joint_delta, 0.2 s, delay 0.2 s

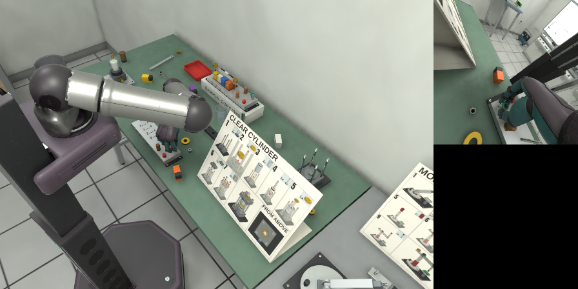R joints 49 108 61 95 86 -96 30, 363 -48 51, 2 0 -100, -92 -39 -2, 10, tips 15 29 124, 24 53 125, 6 56 125, -10 43 56, -22 42 51. Torso joints 902. Base. Camera -189 -688 1009, 52 40 -75, 61 -79 0

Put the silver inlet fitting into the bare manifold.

R664534540476656655866490t504518494i498491496m500493497r500500500l500500500 T499 B500500500
